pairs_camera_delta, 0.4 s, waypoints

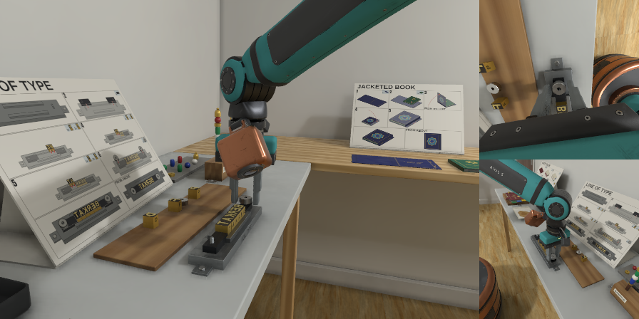R 12 74 675, -2 97 23, 98 6 -18, 32. Camera 262, 1 -98 -22

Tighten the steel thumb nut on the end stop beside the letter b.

position x=+0 y=+0 z=+0 rotation rx=+0.1 ry=-12.6 rz=-2.9 grip=-32
